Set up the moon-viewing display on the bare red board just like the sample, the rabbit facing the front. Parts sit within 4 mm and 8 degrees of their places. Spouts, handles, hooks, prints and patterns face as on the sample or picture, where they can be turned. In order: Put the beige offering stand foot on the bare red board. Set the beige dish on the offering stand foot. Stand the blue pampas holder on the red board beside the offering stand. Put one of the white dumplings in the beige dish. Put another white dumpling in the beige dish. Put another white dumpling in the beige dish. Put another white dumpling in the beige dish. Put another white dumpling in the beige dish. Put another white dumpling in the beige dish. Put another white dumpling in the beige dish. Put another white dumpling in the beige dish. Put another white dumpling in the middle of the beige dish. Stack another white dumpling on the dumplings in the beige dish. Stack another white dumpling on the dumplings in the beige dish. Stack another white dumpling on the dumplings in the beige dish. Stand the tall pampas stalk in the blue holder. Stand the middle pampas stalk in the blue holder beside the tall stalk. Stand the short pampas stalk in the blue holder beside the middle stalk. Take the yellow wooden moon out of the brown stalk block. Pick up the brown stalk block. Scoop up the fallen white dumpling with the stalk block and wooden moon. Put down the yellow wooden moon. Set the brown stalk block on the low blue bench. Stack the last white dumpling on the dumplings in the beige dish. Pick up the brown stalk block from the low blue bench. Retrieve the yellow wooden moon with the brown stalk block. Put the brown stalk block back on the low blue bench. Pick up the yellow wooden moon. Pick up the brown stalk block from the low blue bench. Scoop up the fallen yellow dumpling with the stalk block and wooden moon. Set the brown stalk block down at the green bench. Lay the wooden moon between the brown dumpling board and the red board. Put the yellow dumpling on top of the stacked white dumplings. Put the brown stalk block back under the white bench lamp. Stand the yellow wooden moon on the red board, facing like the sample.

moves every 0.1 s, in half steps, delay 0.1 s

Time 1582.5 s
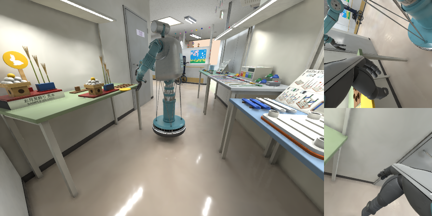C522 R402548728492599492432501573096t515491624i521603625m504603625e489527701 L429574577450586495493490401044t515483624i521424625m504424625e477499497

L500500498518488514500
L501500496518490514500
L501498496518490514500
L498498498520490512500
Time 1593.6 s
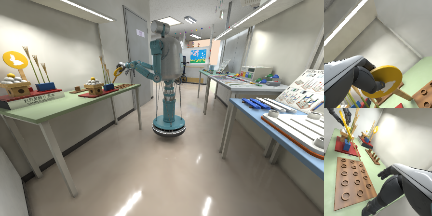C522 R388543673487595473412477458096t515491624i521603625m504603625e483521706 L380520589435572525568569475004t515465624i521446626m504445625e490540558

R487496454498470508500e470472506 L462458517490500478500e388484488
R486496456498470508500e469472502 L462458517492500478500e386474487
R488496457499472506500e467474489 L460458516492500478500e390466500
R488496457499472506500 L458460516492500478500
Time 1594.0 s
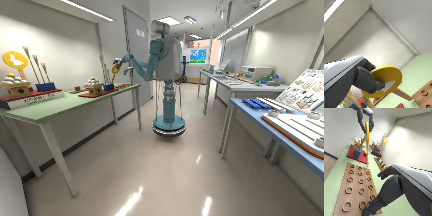C522 R385542664489595470425472440096t515491624i521603625m504603625e477515707 L372512593448583520578556472004t515465624i521446626m504445625e466536556

R489496455499470506500 L456462516492500478500
R489496455499470506500 L456466518492500480500t501489496m500502499
R489496455499470506500 L454466517492500480500
R488496459499472506500 L454468517492500478500
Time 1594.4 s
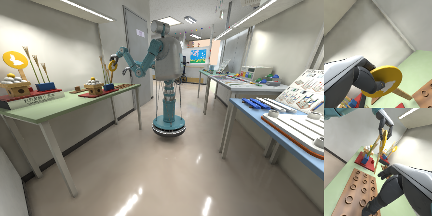C522 R383541654492594467441469426096t515491624i521603625m504603625e470510701 L363505596462591514586541469004t515465624i521446626m504444625e446527560

R490496467499478504500 L452468515492500478500
R493496476499484504500 L452472515492500480500
L452474515492500480500
L450476514492500480500
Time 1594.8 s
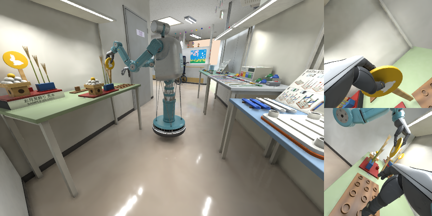C522 R381540648494594465454466418096t515491624i521603625m504603625e463504694 L354499599477597508591525467004t515465624i521446626m504444625e430514565

L448476514492500480500
L449480512492500480500
L453484511493500482500e463424513
L462488509495500485500e471430504
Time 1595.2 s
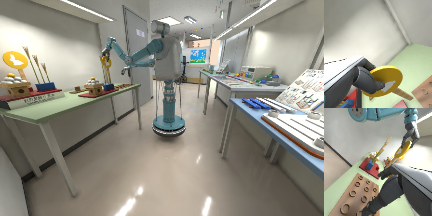C522 R381540648494594465454466418096t515491624i521603625m504603625e463504694 L344494601493600503594508466004t515465624i521446626m504444625e420497570

L473492505496498489500e481448502
L483494503497498493500
hold
L498498502
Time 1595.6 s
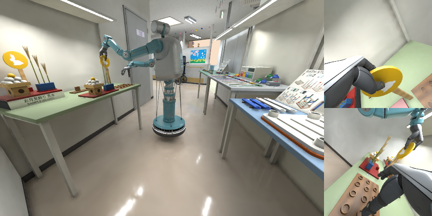C522 R381540648494594465454466418096t515491624i521603625m504603625e463504694 L339493602501600500594499467004t515465624i521446626m504444625e415486571

hold
L500500500
hold
hold
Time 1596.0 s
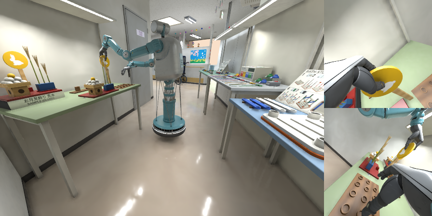C522 R381540648494594465454466418096t515491624i521603625m504603625e463504694 L339493602500600500594500467004t515465624i521446626m504444625e415485571

hold
R498502500
hold
hold
hold
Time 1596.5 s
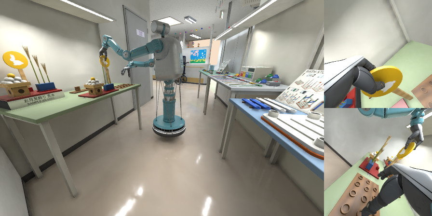C522 R381541648494594465454466418096t515491624i521603625m504603625e462504693 L339493602500600500594500467004t515465624i521446626m504444625e415485571

L496498487
L491498472500500502500
L487498454501498504500i499508497m501503499
L485498444501496504500t502490498
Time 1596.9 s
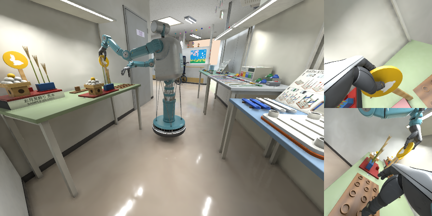C522 R381541648494594465454466418096t515491624i521603625m504603625e462503694 L337492599499600500594501467004t515465624i521446626m504444625e415485570

L484496438501496504500
L482496437501496504500
L482496437501496504500
L482496437501496504500t502490497
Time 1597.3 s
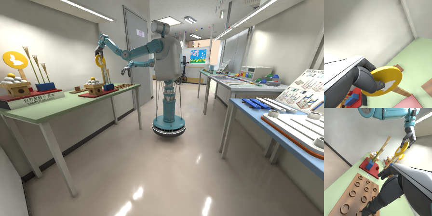C522 R381541648494594465454466418096t515491624i521603625m504603625e462504694 L334492586496600501595504470004t515465624i521446626m505444625e415486563

L482498437
L482498437499498504500
L483500442
L485502444500498502500
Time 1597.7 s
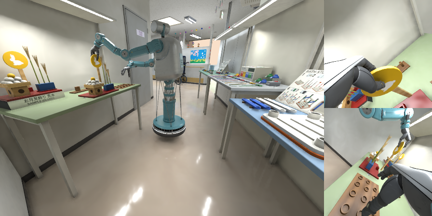C522 R381541648494594465454466418096t515491624i521603625m504603625e462504694 L330492572493600501596507471004t515465624i521446626m505444625e415484557

L488504449
L489504455
L488504459
L487502461
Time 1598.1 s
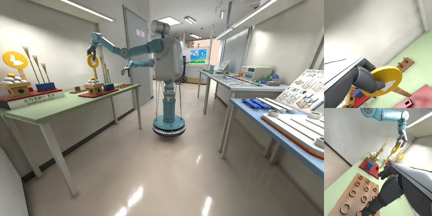C522 R381541648494594465454466418096t515491624i521603625m504603625e462504694 L327492562493600501596507472004t515465624i521446626m505444625e415482552

L491502464
L494502470
L495500485
hold
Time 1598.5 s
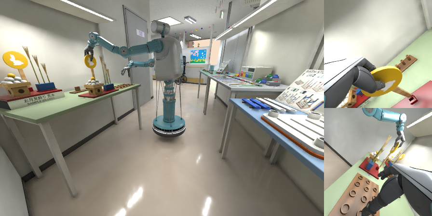C522 R381541648494594465454466418096t515491624i521603625m504603625e462504694 L325493555493600501596507472004t515465624i521446626m505444625e415479549

L500500500
hold
hold
L500504500498500498500
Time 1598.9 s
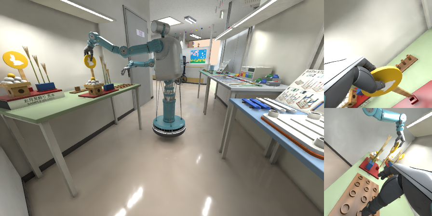C522 R381541648494594465454466418096t515491624i521603625m504603625e462504694 L325493555493600501596507472004t515465624i521446626m505444625e415478549

L500506500497500495500
L500506502497498495500
L500504502497498495500
hold
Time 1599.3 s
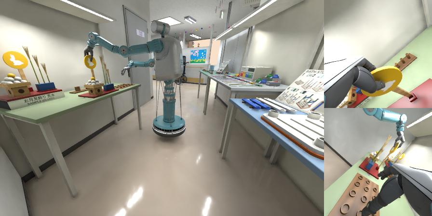C522 R381541648494594465454466418096t515491624i521603625m504603625e462503694 L325494555496600499596504473004t515465624i521446626m505444625e414477549

L500500500498500498500
hold
hold
L500502500
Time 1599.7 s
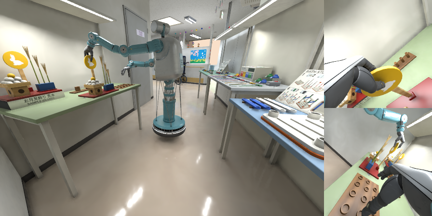C522 R381541648494594465454466418096t515491624i521603625m504603625e462504694 L325495555498600498596502473004t515465624i521446626m505444625e414476550

L500504500
L500504500
L500506500
L500506500
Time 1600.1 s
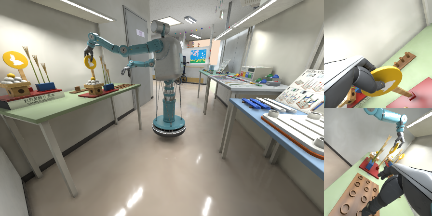C522 R381541648494594465454466418096t515491624i521603625m504603625e462504694 L325495555497600498596502473004t515465624i521446626m505444625e414476550

L500506500
L500506500
hold
Lt503490496i500507497
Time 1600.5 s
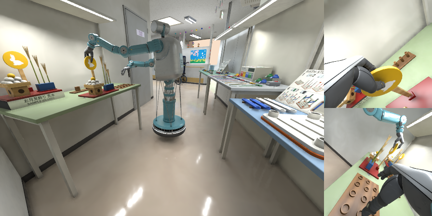C522 R381541648494594465454466418096t515491624i521603625m504603625e462504694 L325497555498600498596502473004t515465624i521446626m505444625e414477550

hold
hold
hold
L500508500500502500500
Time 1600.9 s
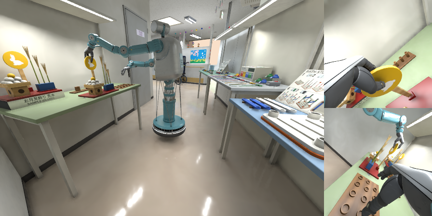C522 R381541648494594465454466418096t515491624i521603625m504603625e462504694 L325497555497600498596502473004t516465624i521446626m505444625e414477550

L502516502
L502524500500500502500
L502524500500496502500
L500522500500492500500
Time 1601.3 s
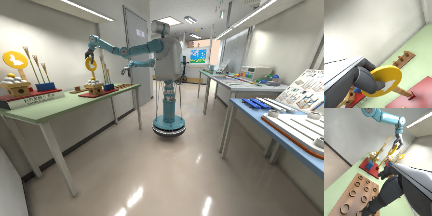C522 R381541648494594465454466418096t515491624i521603625m504603625e462503694 L325501555497600498596503472004t516465624i521446626m505444625e415480549

L500518502500490500500
L500516502
L500510500
L500504500
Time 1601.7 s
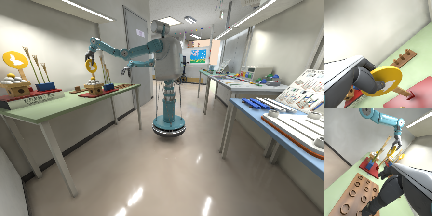C522 R381541648494594465454466418096t515491624i521603625m504603625e462504694 L325504555497600497597503477004t516465624i521446626m505444625e416484549

L500502500
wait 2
Lt501495499i500503499m500502499
Lt500501500i500501500m500501500
Li500499500m500499500
Lt500501500i500498500m500498500
Lt500501500i500497500m500497500
Lt500502500i500497500m500497500
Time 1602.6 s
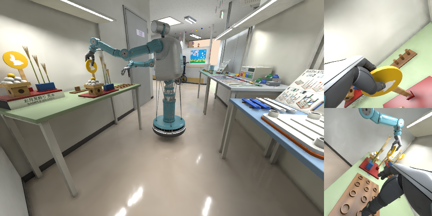C522 R381541648494594465454466418096t515491624i521603625m504603625e462504694 L325504555497600498597503477008t515467624i521444626m505443625e416484549

Lt500509500i500489500m500490500
Lt500507500
Lt500504500
Lt500501500
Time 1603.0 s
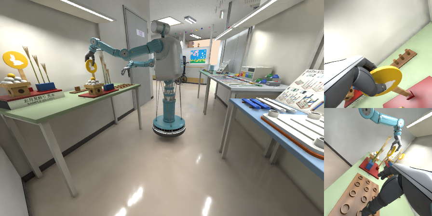C522 R381541648494594465454466418096t515491624i521603625m504603625e462504694 L325504555497600498597503477023t515473624i521435626m505435625e416484549

hold
hold
hold
hold
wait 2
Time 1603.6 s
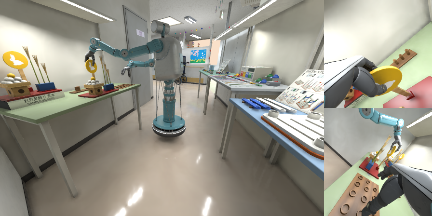C522 R381541648494594465454466418096t515491624i521603625m504603625e462504694 L325504555497600498597503477026t515474624i521433626m505432625e416484549

L500486500
L500468500
L500448500
L500438500
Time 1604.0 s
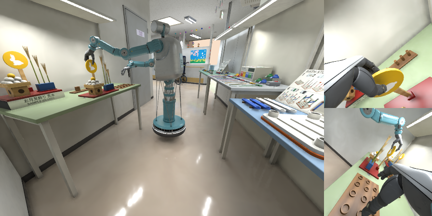C522 R381541648494594465454466418096t515491624i521603625m504603625e462504694 L325500555497600498597503477026t515474624i521433626m505432625e415482550

L500432500
L505434497
L517444487
L534458474
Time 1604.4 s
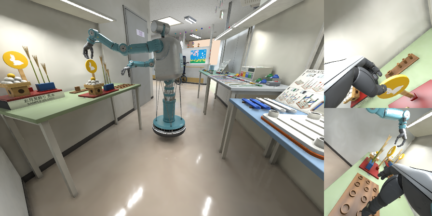C522 R381541648494594465454466418096t515491624i521603625m504603625e462503694 L326486554497600498597503477026t515474624i521433626m505432625e413473550

L553472462
L565476450
L574478446
L578480446
